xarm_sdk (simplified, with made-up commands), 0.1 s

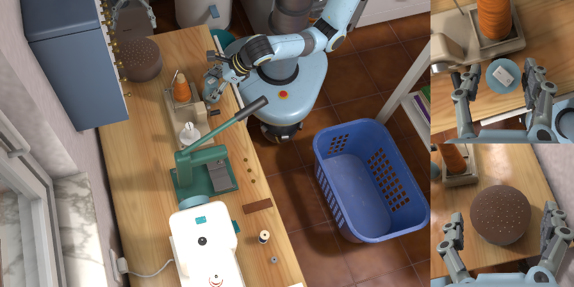R 609 -107 129, 42 69 -59, 87 -50 4, 104. L 516 173 60, 46 -36 -82, -62 -79 0, 63. Camera 972 783 1161, -29 -36 -89, -81 59 2
right.set_servo_cartesian([609.4, -106.6, 128.9, 176.0, -53.7, 63.5])
right.set_gripper_position(850)
left.set_servo_cartesian([516.3, 172.8, 60.5, -179.9, -35.4, -38.1])
left.set_gripper_position(511)

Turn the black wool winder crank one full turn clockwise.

right.set_servo_cartesian([609.6, -106.7, 128.7, 175.9, -53.7, 63.5])
left.set_servo_cartesian([516.4, 172.9, 61.0, -179.9, -35.4, -38.1])
left.set_gripper_position(298)
